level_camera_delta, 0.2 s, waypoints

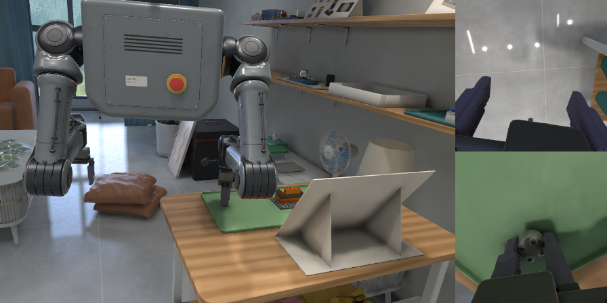R 33 564 1155, 0 100 0, -13 0 -99, 31. L -506 525 1146, 0 100 0, 99 0 10, 94. Base. Camera 591, 2 31 95, 100 -8 0

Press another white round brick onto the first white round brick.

R501490500500500500470 B500500500
